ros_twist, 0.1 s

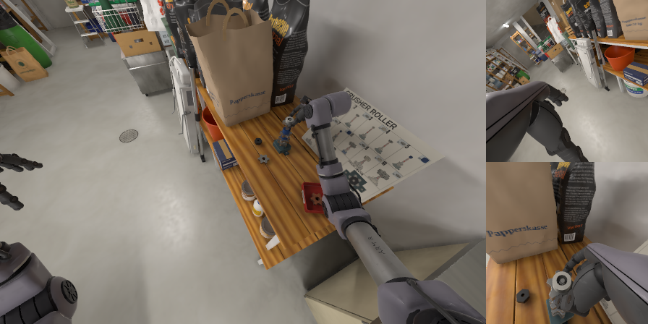R 662 -421 183, 22 41 -88, 79 -60 -8, 22, tips 15 21 124, 23 71 125, 5 45 63, -12 43 56, -28 40 51. L 592 424 310, 0 0 -100, -100 0 0, 96, tips 15 12 123, 26 -105 124, 5 -106 125, -16 -106 122, -40 -102 103. Base. Camera 226 -25 682, 52 -20 -83, -36 -93 0

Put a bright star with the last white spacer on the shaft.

right_twist: {linear: {x: 0.002, y: -0.002, z: -0.006}, angular: {x: 0.00, y: 0.00, z: 0.00}}
right_gripper: {position: 0.007}
right_thumb: {thumb_x: 0.000, thumb_y: 0.000, thumb_z: 0.000}
right_index: {index_x: 0.000, index_y: 0.000, index_z: 0.000}
right_middle: {middle_x: 0.000, middle_y: 0.000, middle_z: 0.000}
right_ring: {ring_x: 0.000, ring_y: 0.000, ring_z: 0.000}
right_little: {little_x: 0.000, little_y: 0.000, little_z: 0.000}
left_twist: {linear: {x: 0.000, y: 0.000, z: 0.000}, angular: {x: 0.00, y: 0.00, z: 0.00}}
left_gripper: {position: 0.096}
left_thumb: {thumb_x: 0.000, thumb_y: 0.000, thumb_z: 0.000}
left_index: {index_x: 0.000, index_y: 0.000, index_z: 0.000}
left_middle: {middle_x: 0.000, middle_y: 0.000, middle_z: 0.000}
left_ring: {ring_x: 0.000, ring_y: 0.000, ring_z: 0.000}
left_little: {little_x: 0.000, little_y: 0.000, little_z: 0.000}
cmd_vel: {linear: {x: 0.000, y: 0.000}, angular: {z: 0.00}}
